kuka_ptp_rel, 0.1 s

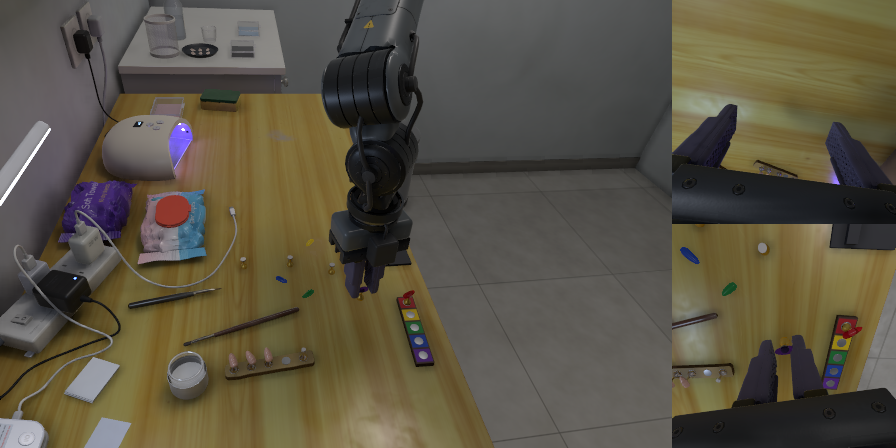R joints 74 42 -117 104 -56 -21 45, 373 -228 69, 1 0 -100, -97 -23 0, 19. L joints -1 3 -14 107 3 -98 12, 434 167 116, 12 0 -99, 0 100 0, 94. Torso joints 497. Base. Camera 512 207 540, -16 -76 -63, -99 16 7

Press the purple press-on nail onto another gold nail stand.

R: PTP_REL {A1 -1.39, A2 -1.74, A3 0.91, A4 1.71, A5 -1.42, A6 -2.01, A7 6.52}
R: GRIP(13.2)
